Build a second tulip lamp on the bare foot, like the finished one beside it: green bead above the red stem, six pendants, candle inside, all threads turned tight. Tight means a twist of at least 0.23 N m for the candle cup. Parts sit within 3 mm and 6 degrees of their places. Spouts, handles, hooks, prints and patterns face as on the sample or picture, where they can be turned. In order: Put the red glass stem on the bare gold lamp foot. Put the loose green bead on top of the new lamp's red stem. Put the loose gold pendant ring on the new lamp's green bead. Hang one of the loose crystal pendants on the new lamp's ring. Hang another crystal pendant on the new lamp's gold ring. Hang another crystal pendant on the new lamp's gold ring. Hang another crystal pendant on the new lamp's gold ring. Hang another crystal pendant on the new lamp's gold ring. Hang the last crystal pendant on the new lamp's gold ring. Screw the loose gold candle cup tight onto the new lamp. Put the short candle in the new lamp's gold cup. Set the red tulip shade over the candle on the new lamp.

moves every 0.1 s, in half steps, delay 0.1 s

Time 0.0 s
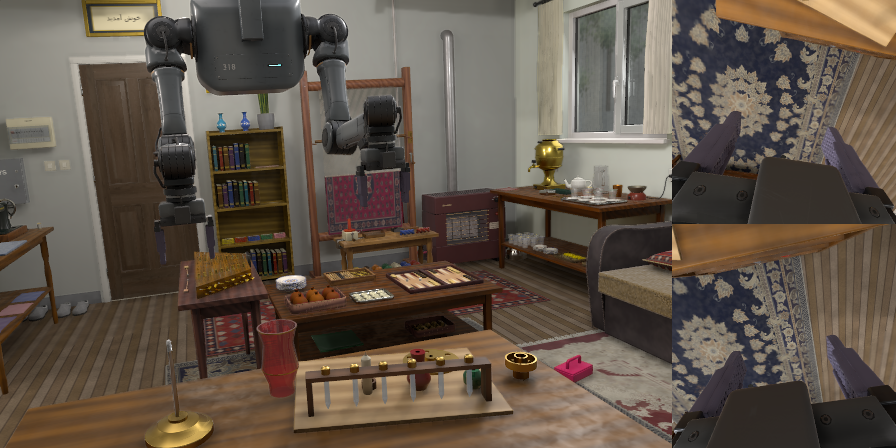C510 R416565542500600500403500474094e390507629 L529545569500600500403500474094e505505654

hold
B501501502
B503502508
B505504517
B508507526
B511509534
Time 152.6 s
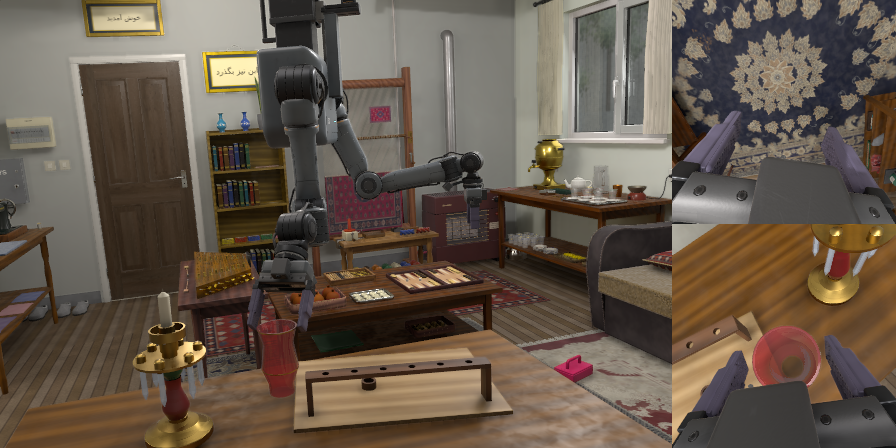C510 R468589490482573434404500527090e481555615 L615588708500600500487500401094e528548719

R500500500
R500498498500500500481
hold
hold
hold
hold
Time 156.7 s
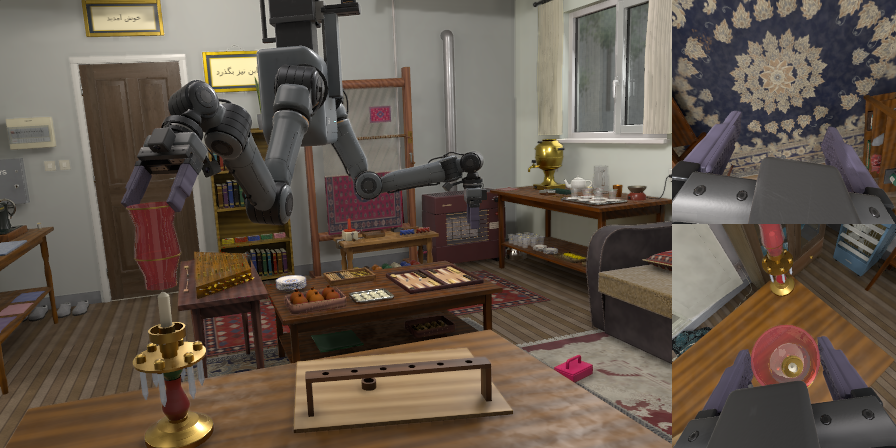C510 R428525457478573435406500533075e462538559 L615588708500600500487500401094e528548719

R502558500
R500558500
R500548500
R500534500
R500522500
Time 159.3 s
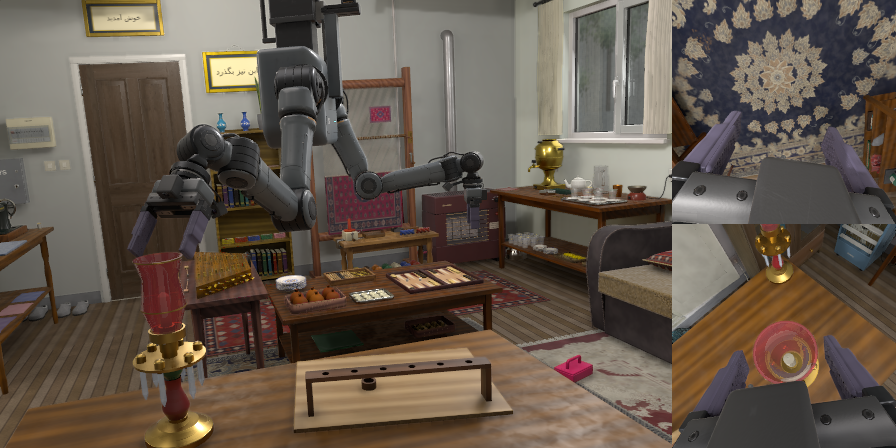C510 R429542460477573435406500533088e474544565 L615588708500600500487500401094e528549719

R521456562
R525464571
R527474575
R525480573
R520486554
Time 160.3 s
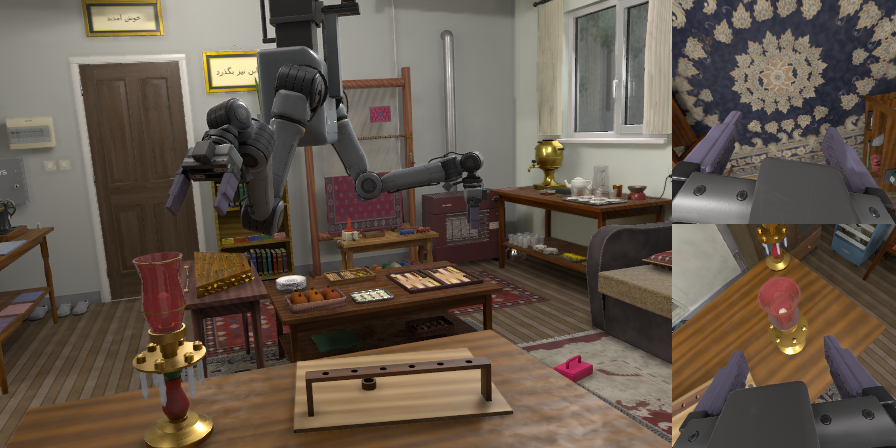C510 R438531485477573435406500533088e453548585 L615588708500600500487500401094e528549719

hold
hold
hold
hold
hold
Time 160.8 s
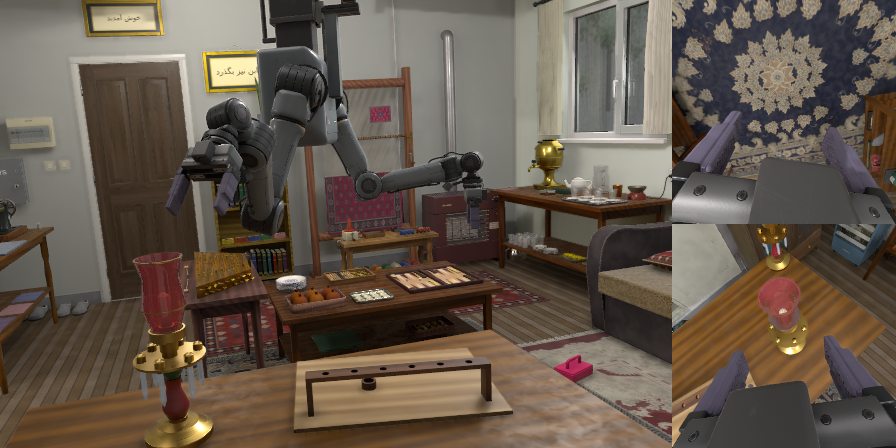C510 R438530485478573435406500533088e453548585 L615588708500600500487500401094e528549719

done
